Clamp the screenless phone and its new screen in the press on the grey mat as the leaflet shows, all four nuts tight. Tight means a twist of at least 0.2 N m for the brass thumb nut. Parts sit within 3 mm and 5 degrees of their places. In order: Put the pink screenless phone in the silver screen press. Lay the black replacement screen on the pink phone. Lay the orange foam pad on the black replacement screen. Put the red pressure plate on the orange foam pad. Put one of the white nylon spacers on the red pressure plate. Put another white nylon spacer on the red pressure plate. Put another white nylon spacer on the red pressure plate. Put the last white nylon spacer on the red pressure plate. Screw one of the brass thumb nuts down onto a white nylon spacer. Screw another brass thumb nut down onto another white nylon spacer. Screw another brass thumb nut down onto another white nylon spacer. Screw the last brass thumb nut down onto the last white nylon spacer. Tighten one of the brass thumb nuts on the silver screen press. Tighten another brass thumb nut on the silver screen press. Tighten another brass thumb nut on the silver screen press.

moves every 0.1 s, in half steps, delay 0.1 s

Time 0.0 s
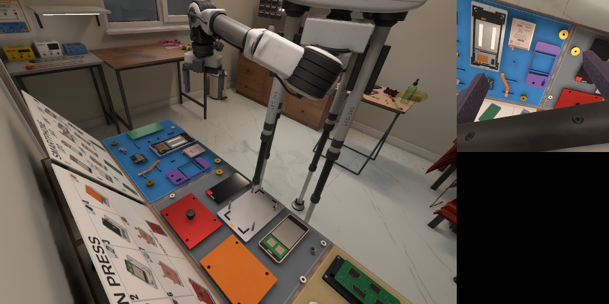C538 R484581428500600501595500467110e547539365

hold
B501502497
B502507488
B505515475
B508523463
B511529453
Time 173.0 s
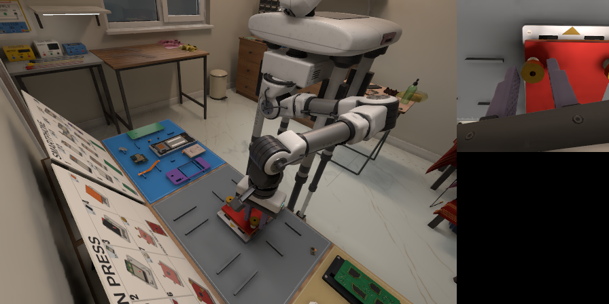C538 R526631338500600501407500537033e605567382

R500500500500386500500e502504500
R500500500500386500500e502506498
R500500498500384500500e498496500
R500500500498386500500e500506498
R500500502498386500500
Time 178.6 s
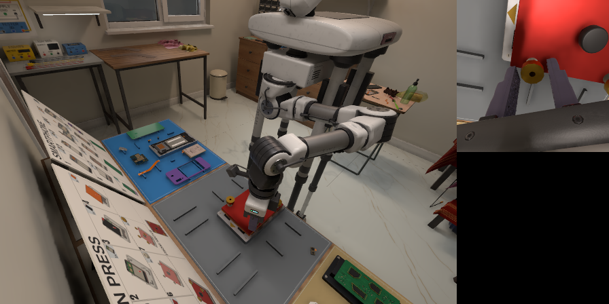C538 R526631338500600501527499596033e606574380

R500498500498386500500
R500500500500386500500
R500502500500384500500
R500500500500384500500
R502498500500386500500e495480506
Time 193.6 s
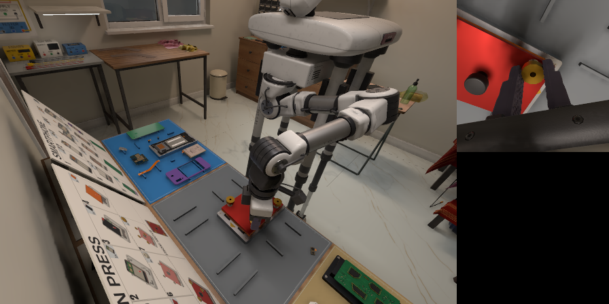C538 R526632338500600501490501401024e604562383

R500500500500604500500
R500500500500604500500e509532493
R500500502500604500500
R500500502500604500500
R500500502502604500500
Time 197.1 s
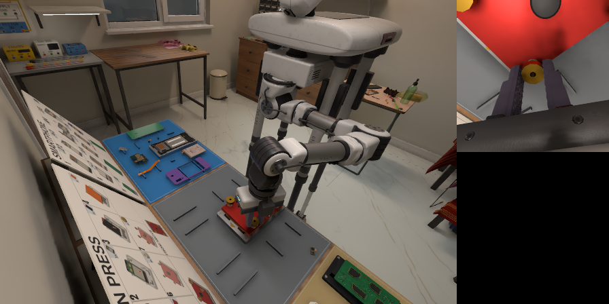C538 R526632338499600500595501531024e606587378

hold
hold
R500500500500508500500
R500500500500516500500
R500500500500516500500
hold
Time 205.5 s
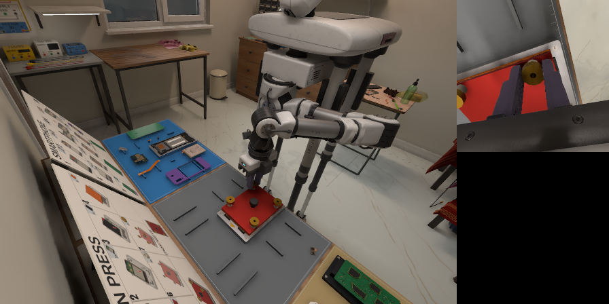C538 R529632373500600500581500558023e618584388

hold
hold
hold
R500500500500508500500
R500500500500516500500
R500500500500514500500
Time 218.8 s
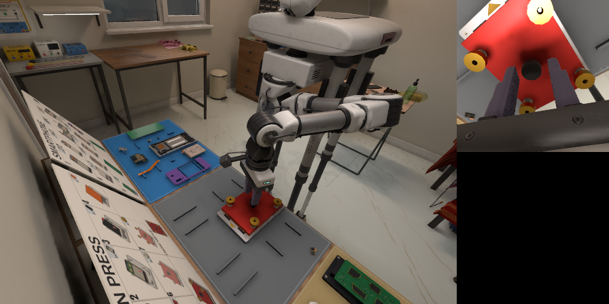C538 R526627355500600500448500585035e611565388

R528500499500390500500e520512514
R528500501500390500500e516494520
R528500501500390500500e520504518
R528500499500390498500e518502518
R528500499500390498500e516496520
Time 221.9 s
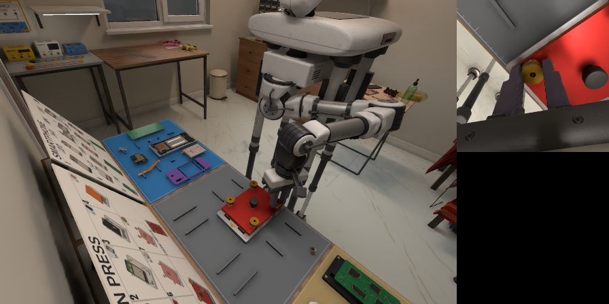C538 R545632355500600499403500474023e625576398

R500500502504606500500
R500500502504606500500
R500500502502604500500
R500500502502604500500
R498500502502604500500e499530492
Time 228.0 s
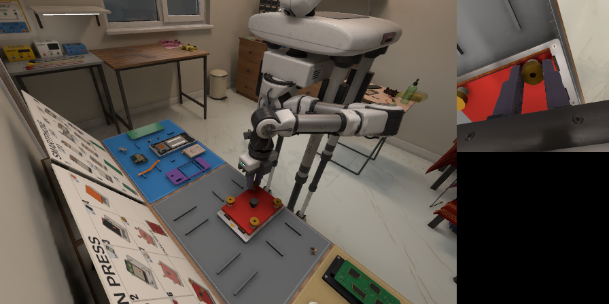C538 R529632373500600500583500556023e618575390

R500498500500534500500
R500498500500542500500
R500498500500542500500
R498498500500534500500
R500500500500498500500
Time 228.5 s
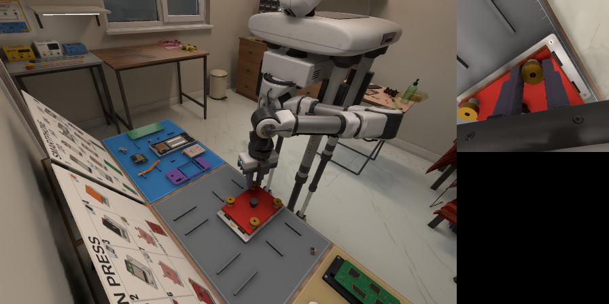C538 R529632373500600500594500533023e618578390

hold
hold
hold
hold
R500500500500508500500
R500500500500516500500
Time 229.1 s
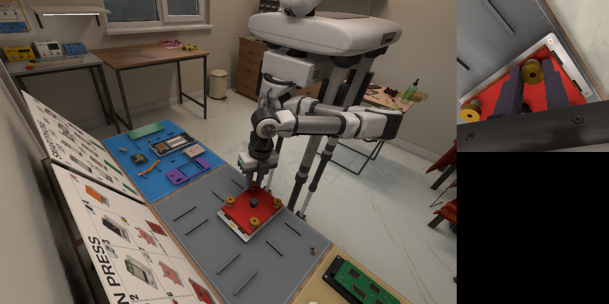C538 R529632373500600500594500533023e618578390

R500500500500514500500
R500500500500508500500
hold
hold
R500500500500504500514
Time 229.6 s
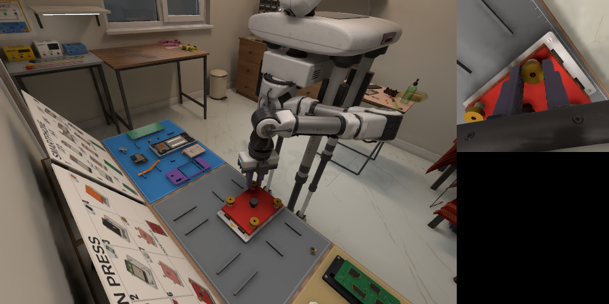C538 R529632373500600500596500527023e618579390

R500500500500504500512
hold
hold
R500486500500500500500
R500462500500496500500
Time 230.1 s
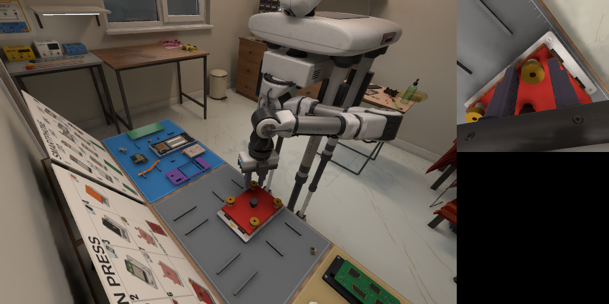C538 R529632373500600500597500525035e618579390

R506434497500494500500
R517410490
R534402482
R554410470e522470539
R558428468e525458549
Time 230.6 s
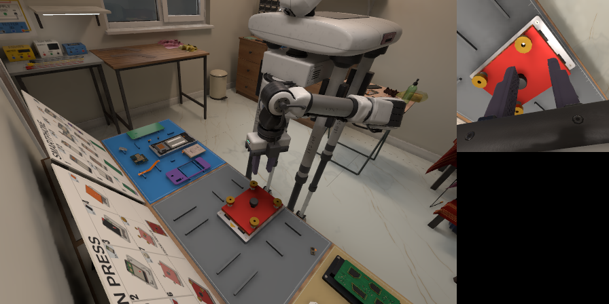C538 R534612370500600500596500528035e619572393

R547446473e517458544
R530468483e509474527
R513486491
R504496498
hold
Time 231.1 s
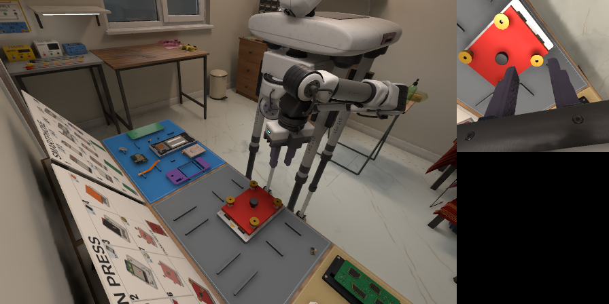C538 R543602365500600500596500528035e623565402

hold
hold
hold
hold
hold
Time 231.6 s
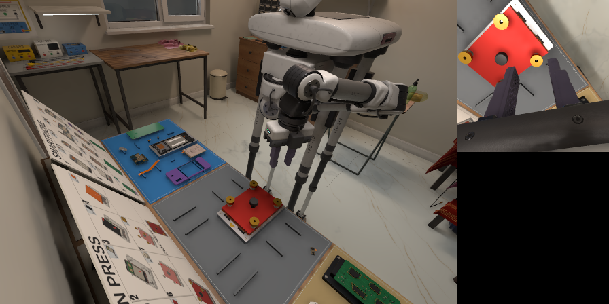C538 R543602365500600500596500528035e623565402

hold
hold
hold
hold
hold
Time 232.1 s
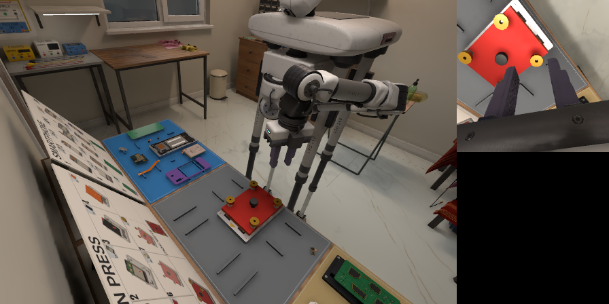C538 R543602365500600500596500528035e623565402

done
